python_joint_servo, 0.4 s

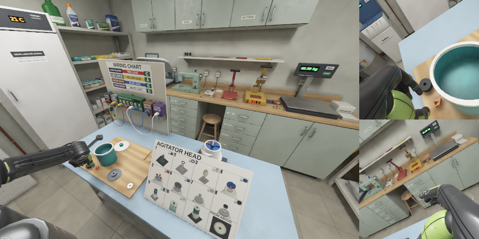R joints 66 104 -47 113 -57 36 -122, 441 -364 471, 40 83 -38, 90 -44 -4, 96, tips 15 -12 123, 21 106 124, 4 106 125, -13 107 122, -28 104 102. L joints 94 101 -121 95 44 -59 108, 297 681 77, 13 0 -99, -2 -100 0, 13, tips 15 -27 125, 15 -67 126, 7 -43 74, -10 -40 66, -21 -39 59. Torso joints 459. Base. Camera 102 37 650, 77 35 -53, 41 -91 0
right.servo_j([1.144, 1.817, -0.822, 1.976, -1.003, 0.633, -2.128])
right.gripper.move(0.096)
right.move_thumb(0.015, -0.012, 0.123)
right.move_index(0.021, 0.106, 0.124)
right.move_middle(0.004, 0.106, 0.125)
right.move_ring(-0.013, 0.107, 0.122)
right.move_little(-0.028, 0.104, 0.102)
left.servo_j([1.633, 1.758, -2.111, 1.652, 0.763, -1.033, 1.886])
left.gripper.move(0.013)
left.move_thumb(0.015, -0.027, 0.125)
left.move_index(0.015, -0.067, 0.126)
left.move_middle(0.007, -0.043, 0.074)
left.move_ring(-0.010, -0.040, 0.066)
left.move_little(-0.021, -0.039, 0.059)
torso.move(0.459)
base.move(0.000, 0.000, 0.000)

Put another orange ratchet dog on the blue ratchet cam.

left.servo_j([1.574, 1.640, -2.202, 1.556, 0.756, -0.922, 2.010])
left.move_index(0.015, -0.066, 0.126)
left.move_middle(0.006, -0.043, 0.073)
left.move_ring(-0.010, -0.040, 0.065)
left.move_little(-0.021, -0.039, 0.060)
